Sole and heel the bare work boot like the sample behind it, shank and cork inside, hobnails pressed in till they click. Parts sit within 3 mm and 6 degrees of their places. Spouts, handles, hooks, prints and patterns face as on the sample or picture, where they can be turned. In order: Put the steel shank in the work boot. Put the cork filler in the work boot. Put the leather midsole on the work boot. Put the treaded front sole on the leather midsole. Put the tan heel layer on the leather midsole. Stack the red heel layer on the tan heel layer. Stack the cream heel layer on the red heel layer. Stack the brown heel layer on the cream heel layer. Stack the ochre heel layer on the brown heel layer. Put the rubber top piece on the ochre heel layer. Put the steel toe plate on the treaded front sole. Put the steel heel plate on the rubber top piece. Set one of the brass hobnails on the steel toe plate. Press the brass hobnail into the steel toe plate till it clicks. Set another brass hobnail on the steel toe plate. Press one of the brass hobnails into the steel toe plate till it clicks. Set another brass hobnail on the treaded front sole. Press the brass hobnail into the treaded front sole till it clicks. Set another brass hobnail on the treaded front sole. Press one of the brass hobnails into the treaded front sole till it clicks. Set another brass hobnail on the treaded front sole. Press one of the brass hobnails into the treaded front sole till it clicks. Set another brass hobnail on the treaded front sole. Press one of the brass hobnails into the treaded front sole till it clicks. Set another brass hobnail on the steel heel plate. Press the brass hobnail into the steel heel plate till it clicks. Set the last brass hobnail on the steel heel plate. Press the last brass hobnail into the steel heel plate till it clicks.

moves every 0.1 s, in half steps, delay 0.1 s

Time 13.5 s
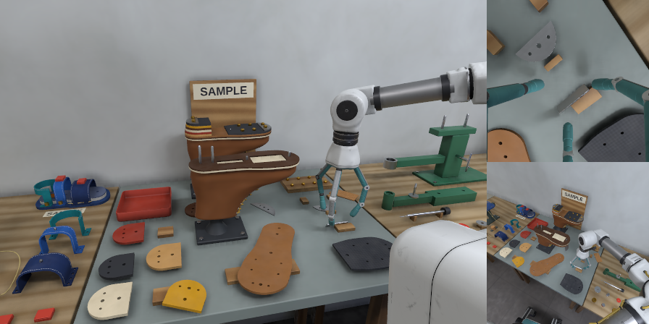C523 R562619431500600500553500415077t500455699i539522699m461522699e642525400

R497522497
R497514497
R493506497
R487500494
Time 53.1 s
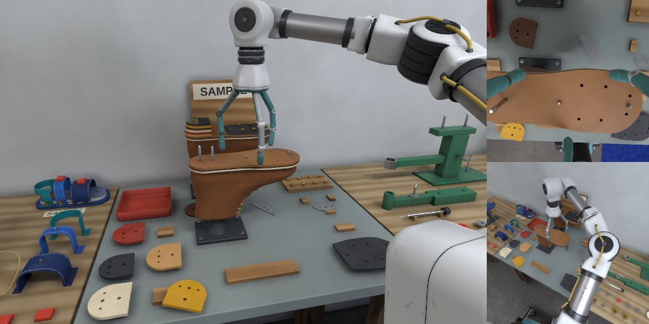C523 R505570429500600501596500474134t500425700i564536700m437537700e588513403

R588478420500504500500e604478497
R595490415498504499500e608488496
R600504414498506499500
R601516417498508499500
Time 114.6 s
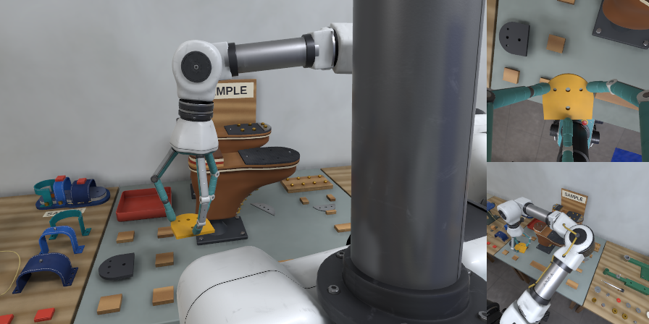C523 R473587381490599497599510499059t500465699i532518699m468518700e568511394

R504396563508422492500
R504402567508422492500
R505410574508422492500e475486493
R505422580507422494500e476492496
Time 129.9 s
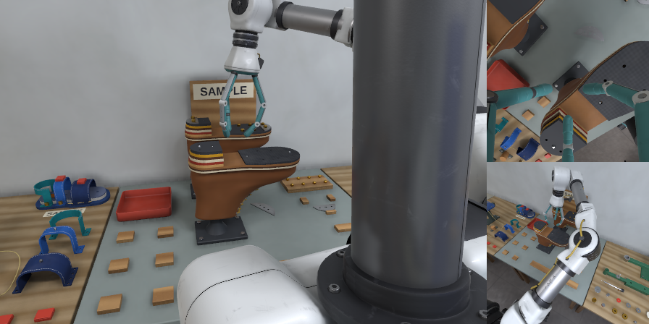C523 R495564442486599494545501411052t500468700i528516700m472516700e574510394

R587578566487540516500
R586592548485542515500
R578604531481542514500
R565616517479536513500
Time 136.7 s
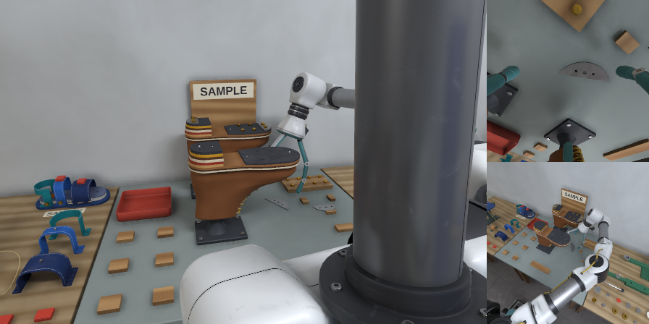C523 R522609464467592480538494408148t500419700i570540700m431540699e591541399

R549496497529444499500t500511500i490495500m511494500
R541496491529438499500t500511500i490494500m511494500
R534496486529434499500t500511500i490494500m511494500
R523498482529434497500t500511500i490494500m511494500
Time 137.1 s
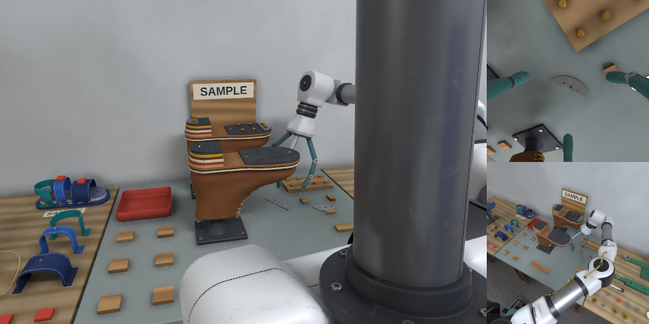C523 R531608464473595486565507425116t500434700i556532700m445532699e596539397

R517500481528434497500t500511500i490494500m511494500
R508502482528434497500t500512500i490494500m510494500
R503504482526432496500t500512500i490494500m510494496
R499510482524432495500t500512493i490494492m510494486
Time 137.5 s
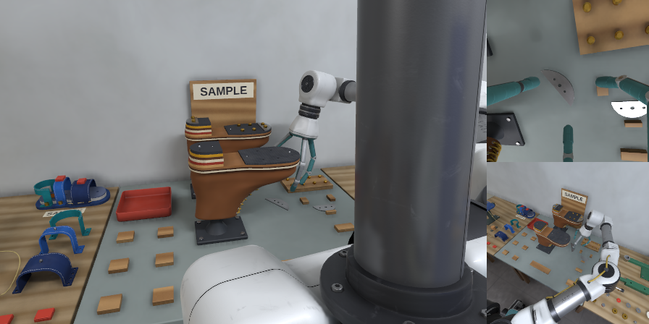C523 R534609462479597492589516457085t500450700i543525700m459524699e602538395

R496514483522432494500t500512482i489494482m510494476
R491518485519430491500t500512471i490494472m506496482e495500502
R488524486517430490500t500504487i497498487m503498487e493498501
R485528489515430489500t500503488i498499488m502499491
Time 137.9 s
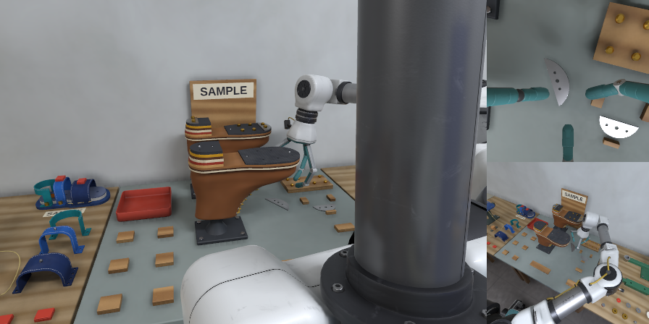C523 R534612460485599497599515498051t500468674i527515675m472516675e604538394

R483534493514430488500t500502500i498499500m503498497
R478540499510430487500t500502495i499500495m500500497
R475542502508432486500t500502499i498499499m502499498
R473540506504440486500t500504497i495497497m504497497
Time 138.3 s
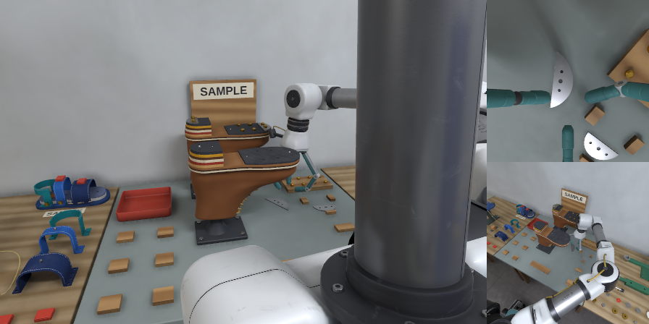C523 R532619460492600500592507538047t500470670i526515670m475515668e601538395

R477534508503448488500t500500498i501500498m499501500
R482526507500460489500
R485518504501472494500i503502499m497502501
R491508501500484496500t500499500
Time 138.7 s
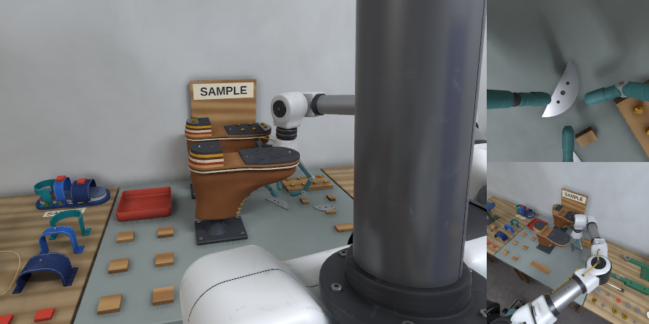C523 R528625461499600500577501564046t500470667i526515668m475515667e593540399

hold
hold
hold
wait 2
R499510497502500501500
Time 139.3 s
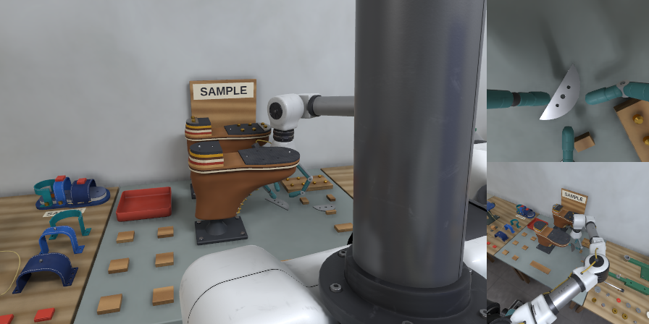C523 R528626462500600499574500567047t500470667i526515667m474515668e591541399

R499524497
R499532497
R499530497t500503500i498499500m502499500
R499522497t500502499i497498499m503498499
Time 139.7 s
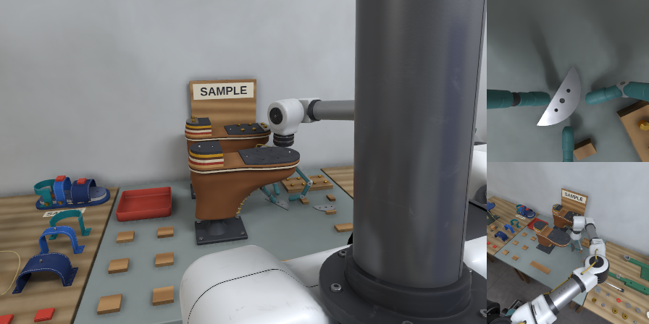C523 R528630462500600500574500567047t500470667i526515667m474515668e591542399

R499514497t500501500i498499500m502499500
R499506497t500502499i497498499m503498499
Rt500500501i500500501m499500500
Rm499500500
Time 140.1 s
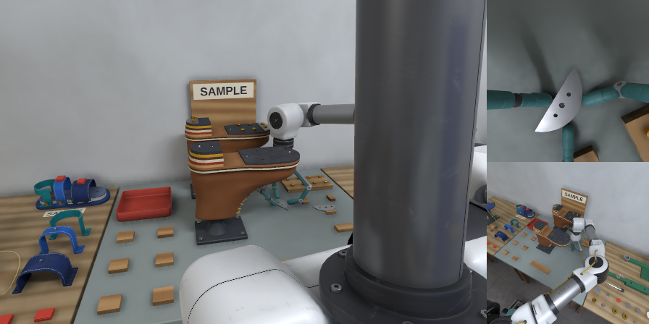C523 R528632462500600500574500567040t500473666i523513667m477513667e591544400

R501500498t500501502i498499501m502499501
Rt500504501i496498500m504498500
Ri496497500m504498500
Rt500501500i499500500m504497500
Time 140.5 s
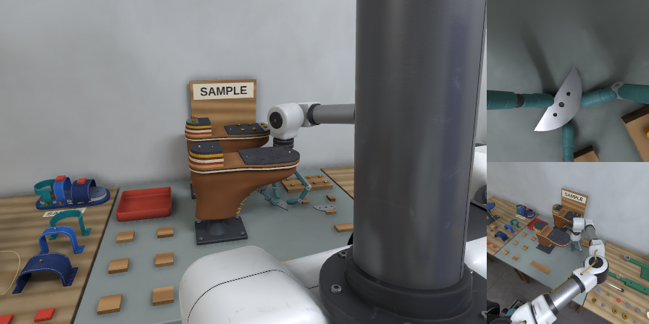C523 R527632462500600500574500567036t500475667i521512668m479512668e591544400

Rt500502499i496498498m503498498
Rt500504498i495497497m504497497
Rt500505498i495496497m505497497
Rt500505499i495496498m505496498
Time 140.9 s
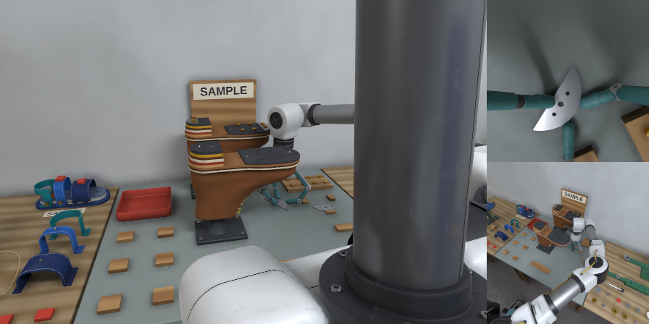C523 R528632462500600500574500567032t500476666i518512667m481512667e591544400

Ri494495497m506496497
Rt500506498m505495497
hold
Rt500508497i495493497m504493497
hold
R499498497t500509496i494492496m505492497
R499492497
R500482496
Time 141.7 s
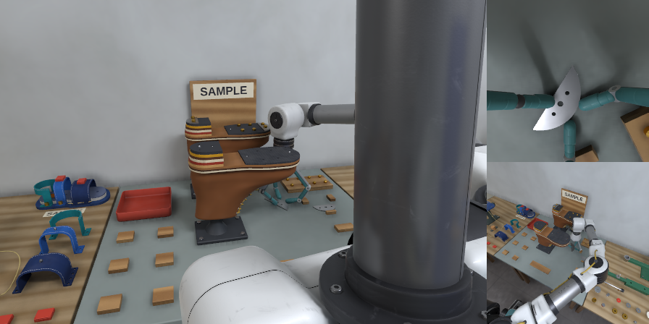C523 R528632462500600500574500567030t500476666i516512666m484512666e591544400

R500470496
R504456495500504500500
R511444494500508500500
R518432494500512500500e515472491
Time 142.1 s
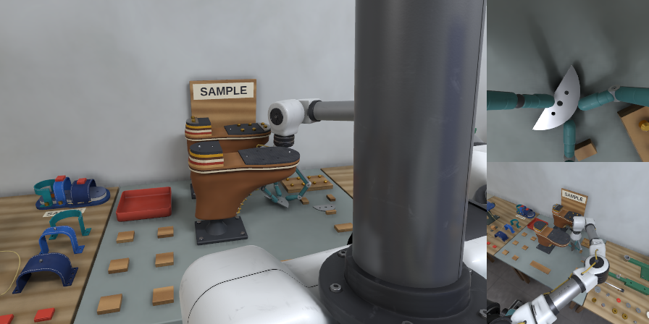C523 R528629462500600500574500567030t500475667i516511666m484512666e592542399

R524418495500518500500e515462489
R526410496500522500500t500510495i495492496m504492497
R523408497501524498500
R521402496501526498500
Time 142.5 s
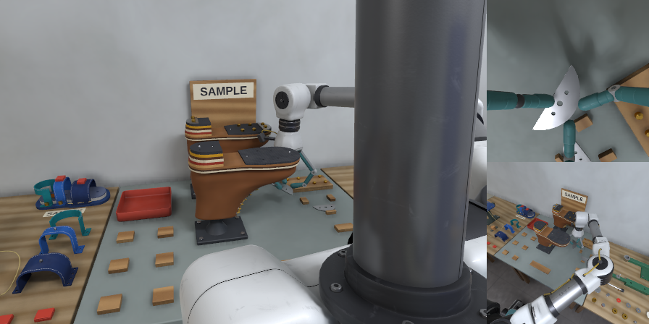C523 R532616461500600500580500560030t500475666i516511666m484511666e595536397

R521390492500526500500
R521380481500526500500
R520374467500524500500t500511495m503492498
R517378451498522499500
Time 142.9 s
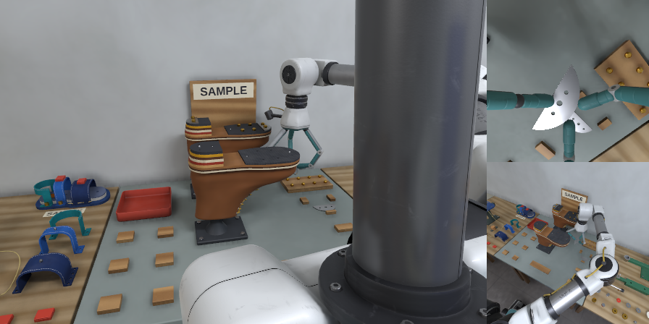C523 R535599460500600500588500547030t500475666i516511666m484511666e598529395

R510386437498520499500e525450472
R499402426498518499500e524458473
R486426416501520498500i496492497
R474456413501520498500
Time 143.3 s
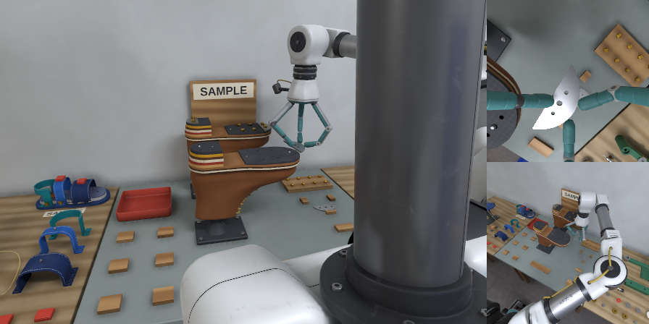C523 R538580451500600500593500536030t500475667i516511666m484511666e602521390

R465482413498518499500
R465498424498516499500t500512494m502491497
R471506440498512499500
R478506460500508500500
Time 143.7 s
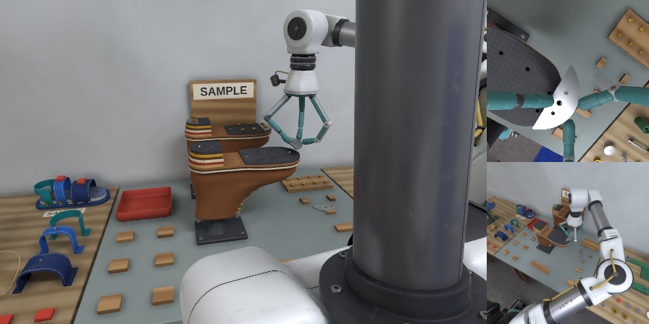C523 R533575437500600500597500526030t500475667i516511666m484511666e605518387

hold
R493500491499502502500
Ri497493498m502492498
R499498497
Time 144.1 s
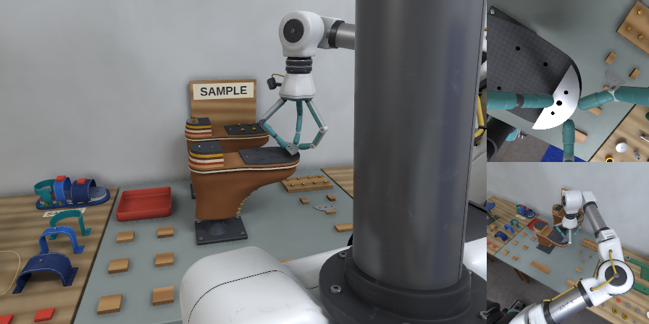C523 R531576433500600501597500522030t500475667i516511666m484511666e606518387

hold
hold
hold
R499500497499500502500
R501504498497500503500i498492498
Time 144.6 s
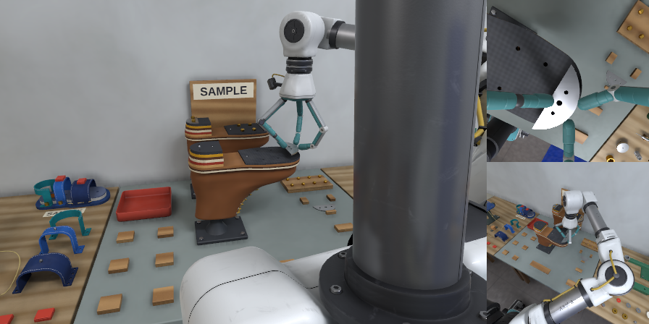C523 R531576433500600500598500522030t500475667i516511667m484511666e606518387

R503508497496500505500
R503510499
R501510498
R499512497
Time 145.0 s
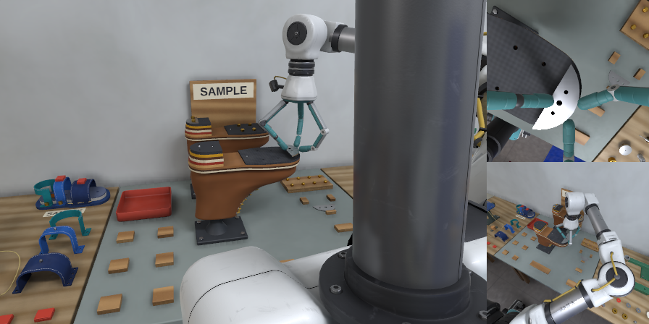C523 R531578433498600498597503522030t500475667i516511667m484511666e607520387

R499510497
hold
R500500496
hold
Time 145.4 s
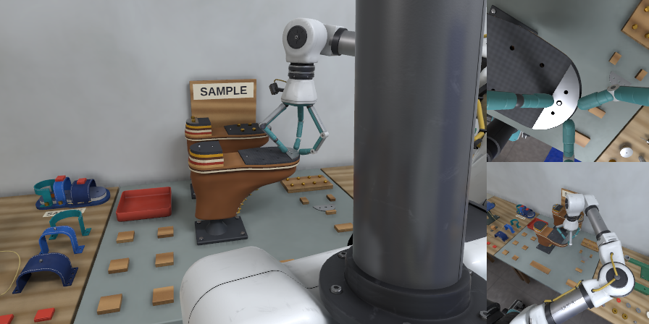C523 R531580433498600498597503522030t500474667i516511667m484511666e607520387

hold
Rt500510495i498494498m501495498
Rt500503499i499498500m500498500
Rt500499500i501500500m499500500
Rt500498500i501501500m499501500
Rt500498500i502501500m498501500
Rt500497501i503502500m497502500
Rt500496505i503502500m497502500
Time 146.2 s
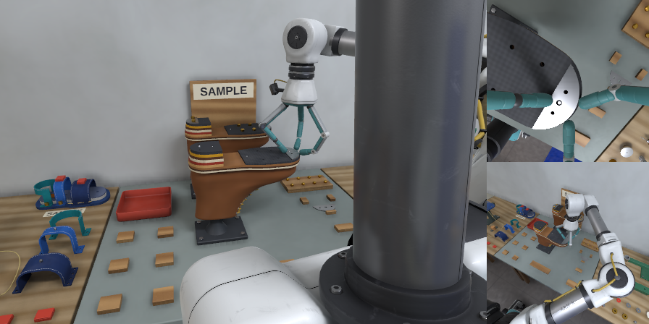C523 R531580433498600498597503522034t500473666i518511667m482512667e608521387

Rt500496505
Rt500496505
hold
Rt500496503
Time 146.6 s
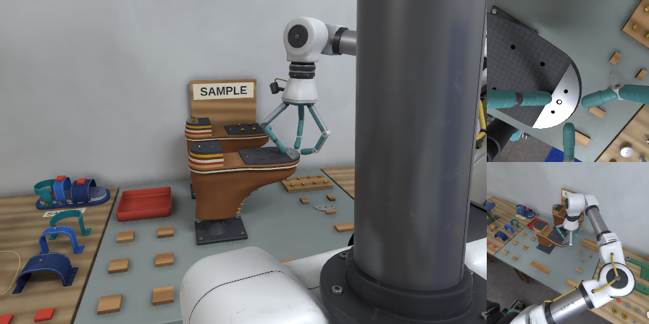C523 R531579433497600498597503522039t500471670i521513667m480513667e608520387

Rt500495503
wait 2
R497492497t500494502
R497482497
R496470498
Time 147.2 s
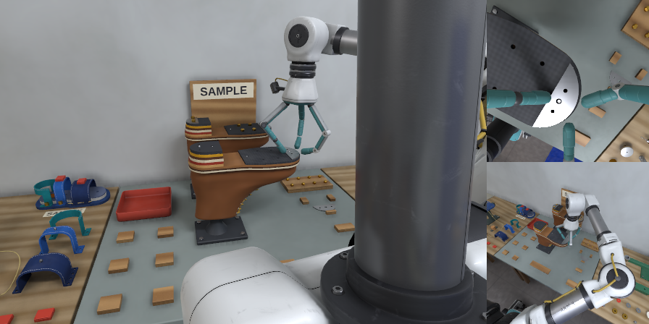C523 R531579433497600498597503522041t500468672i521513667m480513667e608520387

R496464498t500501498i502501500m497501500
R499470497t500505495i504501500m496501500
Rt500506496i503501501m497501501
Rm498500501
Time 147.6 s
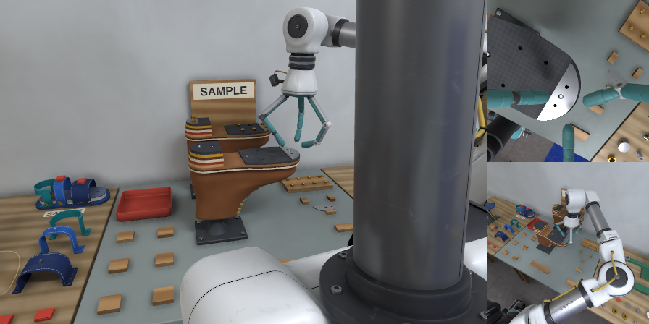C523 R531574433498600498597503522044t500469669i523514667m477514667e607519387

hold
Ri501500500
hold
B501497500
B503485500
B505469500
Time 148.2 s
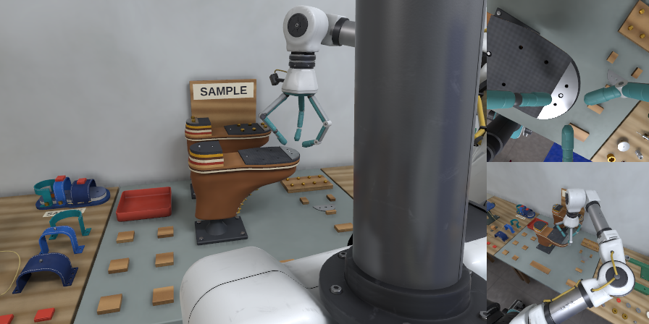C523 R531574433498600498597503522044t500472668i525514668m475514668e607518387

B507454500
B508446500
B509446501
B508454501
